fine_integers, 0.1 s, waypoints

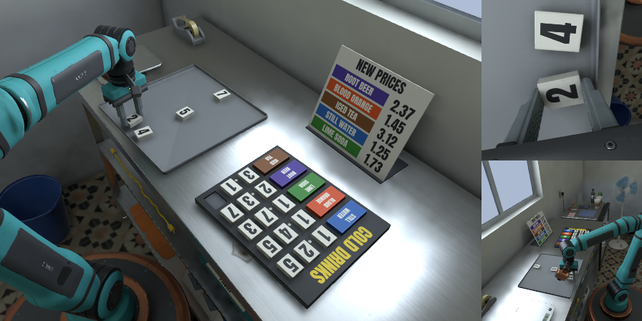R 373 218 33, 0 0 -100, -99 -14 0, 43. Camera 32 -649 730, 46 54 -70, 76 -65 0
37293,21759,3261,23691,-20587,-52,4260

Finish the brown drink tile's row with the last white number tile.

37278,21365,5258,23700,-20607,-29,3311
